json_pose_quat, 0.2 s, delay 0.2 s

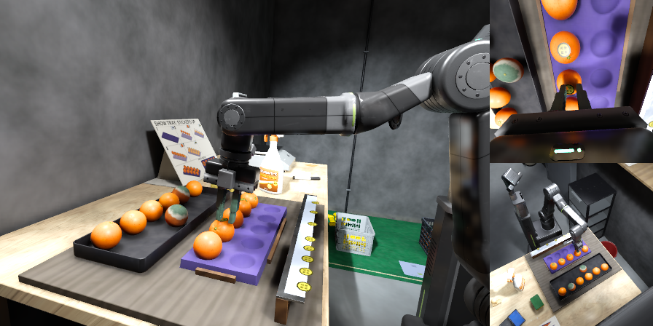R 121 -555 87, 1 -11 -99, -9 99 -11, 19. Base. Camera 628 -317 319, -91 -36 -19, -37 93 5
{"arm": {"position": [0.121, -0.555, 0.087], "rotation": [0.004, -0.044, 0.997, -0.055], "gripper": 0.019}, "base": [0.000, 0.000, 0.000]}

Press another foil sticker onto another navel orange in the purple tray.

{"arm": {"position": [0.121, -0.554, 0.089], "rotation": [0.003, -0.043, 0.998, -0.052], "gripper": 0.024}}
